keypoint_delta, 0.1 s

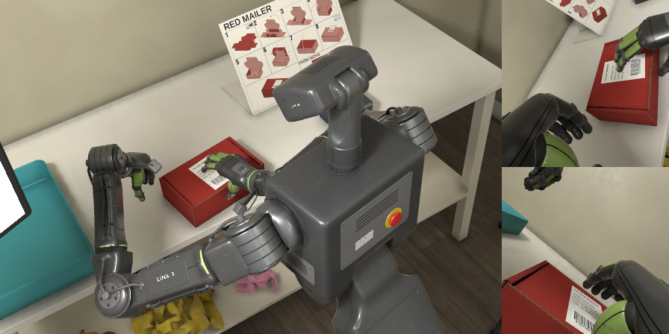R -202 1296 1288, -46 79 41, -58 -61 54, 79, tips 15 0 125, 21 94 126, 4 94 125, -12 94 122, -27 94 107. L -367 1199 1186, 0 100 0, -20 0 -98, 40, tips 15 -19 124, 21 -74 126, 4 -75 126, -13 -75 122, -27 -77 109. Base. Camera 1391, -6 69 72, 100 9 0

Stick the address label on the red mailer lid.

R519468508503503497498497502t500499499i500500500r500500500l500501500 L501500500500499504498499495t500500500i500500500m500500500r500500500l500500500 B500500500
